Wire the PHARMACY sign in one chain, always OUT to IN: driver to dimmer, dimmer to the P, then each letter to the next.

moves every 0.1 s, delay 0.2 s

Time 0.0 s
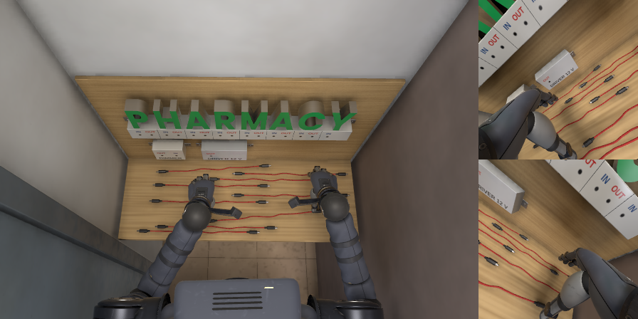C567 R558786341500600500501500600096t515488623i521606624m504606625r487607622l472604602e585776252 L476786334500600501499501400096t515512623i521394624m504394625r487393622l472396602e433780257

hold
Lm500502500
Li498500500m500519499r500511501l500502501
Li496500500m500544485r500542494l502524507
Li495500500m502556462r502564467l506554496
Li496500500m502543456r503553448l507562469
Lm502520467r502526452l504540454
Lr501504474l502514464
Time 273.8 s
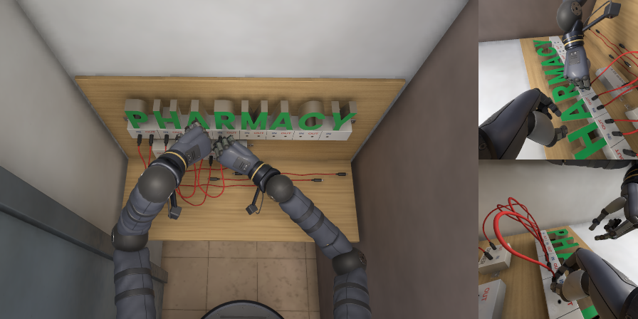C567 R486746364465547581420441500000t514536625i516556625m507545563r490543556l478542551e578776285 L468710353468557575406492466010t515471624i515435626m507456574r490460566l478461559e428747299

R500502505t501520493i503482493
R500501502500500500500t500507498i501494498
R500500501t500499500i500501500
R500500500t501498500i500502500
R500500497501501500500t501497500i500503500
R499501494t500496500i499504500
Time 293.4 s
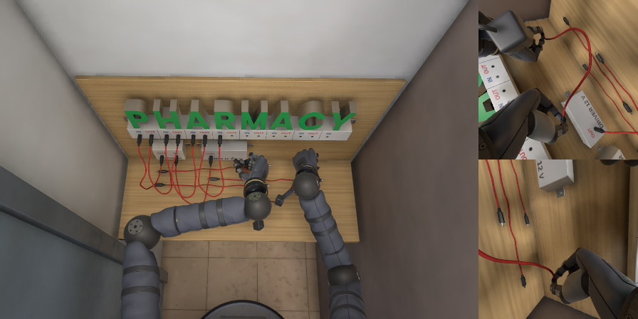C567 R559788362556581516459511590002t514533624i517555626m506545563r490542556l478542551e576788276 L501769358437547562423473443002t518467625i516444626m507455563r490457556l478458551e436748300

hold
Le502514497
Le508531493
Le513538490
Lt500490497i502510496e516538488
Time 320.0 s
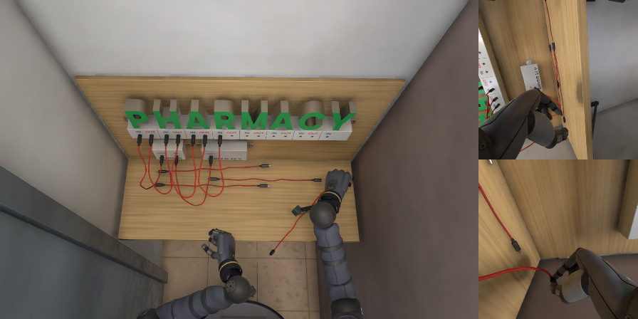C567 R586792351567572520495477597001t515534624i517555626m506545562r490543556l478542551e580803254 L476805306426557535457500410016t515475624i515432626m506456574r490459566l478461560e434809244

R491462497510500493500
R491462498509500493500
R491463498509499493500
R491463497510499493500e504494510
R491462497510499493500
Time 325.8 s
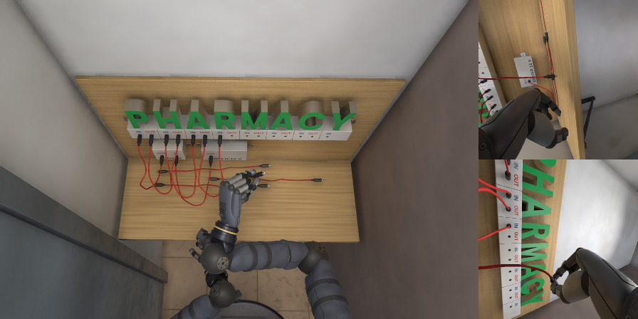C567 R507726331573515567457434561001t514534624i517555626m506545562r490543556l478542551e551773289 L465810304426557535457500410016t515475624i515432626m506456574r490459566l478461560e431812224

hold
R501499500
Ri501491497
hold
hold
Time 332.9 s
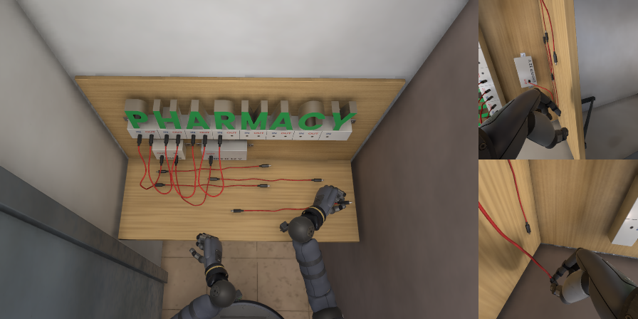C567 R581791335582556505501490600001t514533624i517555626m506545563r490543556l478542551e567809248 L465810304426557535457500410016t515475624i515432626m506456574r490459566l478461560e431812224

R506518500e522498497
R509524500498501500500e522499494
R511531500e517500490
R512536500498501501500
R510536500
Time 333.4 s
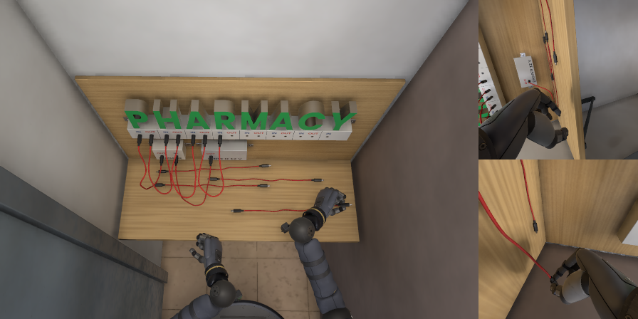C567 R584800335583556502502492600001t514533624i517555626m506545563r490543556l478542551e577808245 L465810304426557535457500410016t515475624i515432626m506456574r490459566l478461560e431812224

R508533500
R505525500
R503516500
R501507500
hold
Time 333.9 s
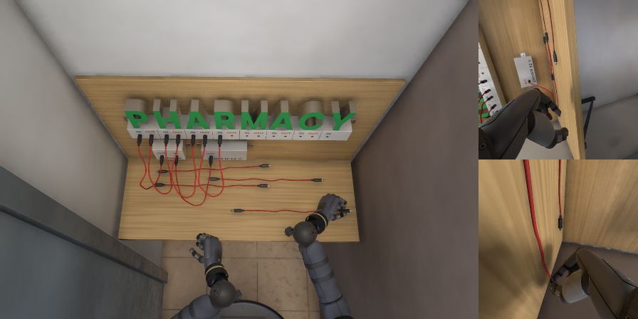C567 R589817335582557501503494600001t514533624i517554626m506545563r490543556l478542551e578810239 L465810304426557535457500410016t515475624i515432626m506456574r490459566l478461560e431812224

hold
Rt502508498i501493498
Rt500503499i500498499
Rt500499500i500501500
Rt500498500i500502500
Rt500496500i500503500
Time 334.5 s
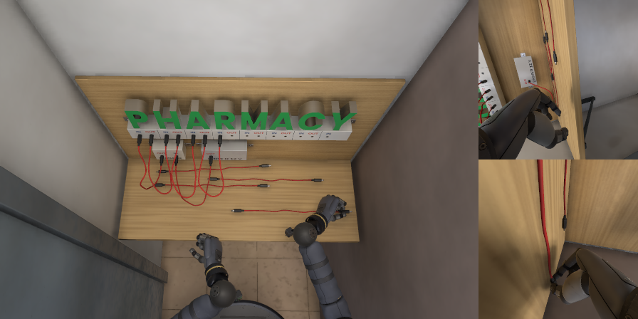C567 R589818335582557501503494600002t513533624i516555626m506545563r490543556l478542551e578810239 L465810304426557535457500410016t515475624i515432626m506456574r490459566l478461560e431812224

Rt500495500i499504500
Rt501495500i499508499m500498503r500500503l501498502
Rt502499500m500499504r500499504l501498505
Rt501501500m500499508r500498507l500499504
Rt501502500r500499504l500499503
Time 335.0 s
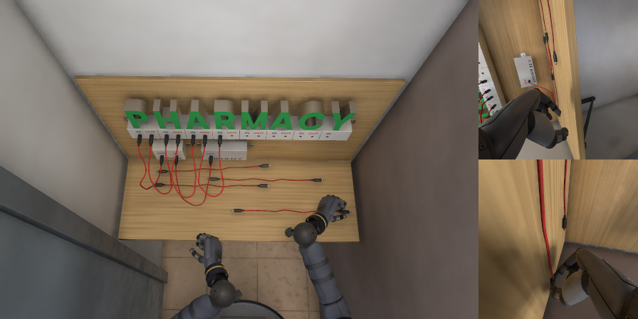C567 R589818335582557501503494600010t514527624i516561625m506544565r490542557l479541552e578810239 L465810304426557535457500410016t515475624i515432626m506456574r490459566l478461560e431812224

Rr500500504l500500502
Rm500500502r500500502
Rm500500502r500500502l500500502
R500500499m500500502r500500502
R500500498500499500500m500500502r500500502l500500502
hold
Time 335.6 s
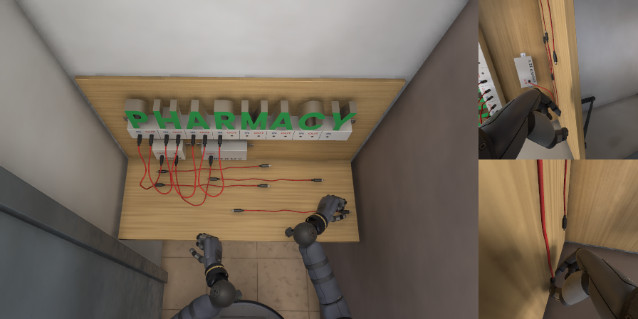C567 R589818335582557501503494600010t515529624i516565625m506543573r490541564l478539557e578810239 L465810304426557535457500410016t515475624i515432626m506456574r490459566l478461560e431812224

Rr500499501l501500501
hold
Rl501500501
R500501500t500503500i499497500
R500502500t500504500i500497500
R500504500i500496500
R500504500t500503500i500496500
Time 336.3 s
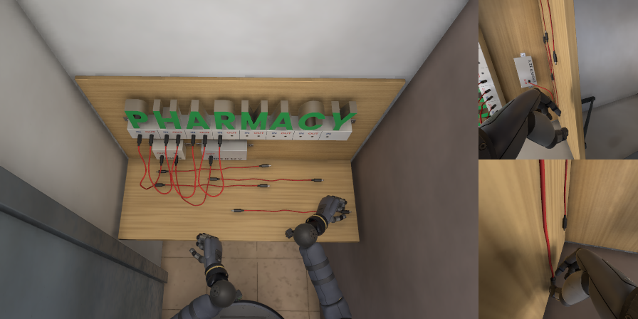C567 R589818334582557502502494600008t515530624i515564625m506543574r490540566l479539560e579810238 L465810304426557535457500410016t515475624i515432626m506456574r490459566l478461560e431812224

R500503500t500503500i500496500
Rt501503500i500496500
Rt502504500i501495500
Rt502505500
R501502500t502502499i500497499
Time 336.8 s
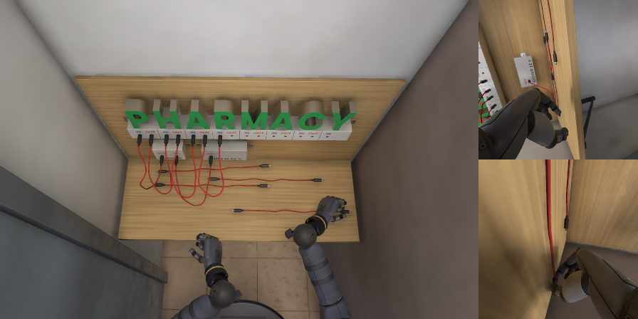C567 R589819334582557502502494600003t513534624i516560626m506543574r490540566l479539560e579810238 L465810304426557535457500410016t515475624i515432626m506456574r490459566l478461560e431812224

Rt502507498i501493497m500500499r500500498l500500499
Rt503511496i502488495m500500497r500500497l500500497
Rt503512496i502487495
Rt503512496m500500497r500500497
Rm500500497r500500497l501501498
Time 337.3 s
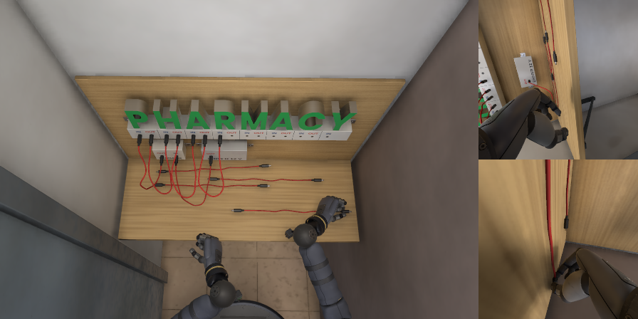C567 R589819334582557502502494600000t514536624i516558625m506543571r490540563l479539557e579810238 L465810304426557535457500410016t515475624i515432626m506456574r490459566l478461560e431812224

Rm500500497l501501498
R500501500t503513496i503485495m500500497r500500497l501501498 L502500501
R500495501499500502500t503516494i503483493m500500497r500500497l500500498 L509500506499499500500
R500489504499500504500i503482493m500500497l500500498 L517501512498498500500
R501488508499500509500t502515495i502485494m500500497r500501497l500500498 L527502519498496501500
R501491510499500514500t502509497i502491497m500500497l500501498 L535502525498496501500
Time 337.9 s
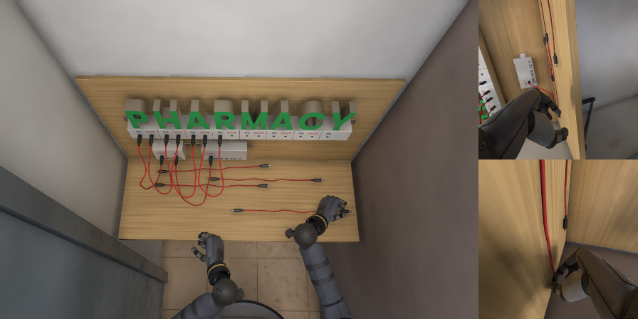C567 R589817335581559501502494600000t514536624i516557625m507544567r490540559l479540554e579810239 L469810306425557533458499409016t515475624i515432626m506456574r490459566l478461560e436813227

R502492511499499516500t501507498i501493498 L539501530499495501500
R502494512499499517500m500501498r499501499l500501499 L539502532500494500500e539490539
R501494512499499517500r499501499 L538503533502494499500e526484548
R501494512498499516500 L535505533504494498500e518480550
R501494510498499515500 L531506530505495498500e514480543
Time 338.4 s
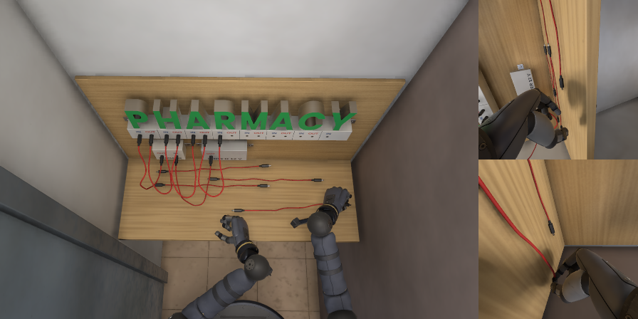C567 R589814341560580501502497600001t514535624i516558625m507545563r490541557l478542552e577808246 L489812322421557525468497405016t515475624i515432626m506456574r490459566l478461560e457809246

R501495509499499514500r500502499 L526506525505496498500e513481535
R501496507500499511500e506495509 L519505518504497498500e509484526
R501497505500500508500e510495506 L513504512503498498500e505488518
R500498502500500504500 L507502506e502493509
hold
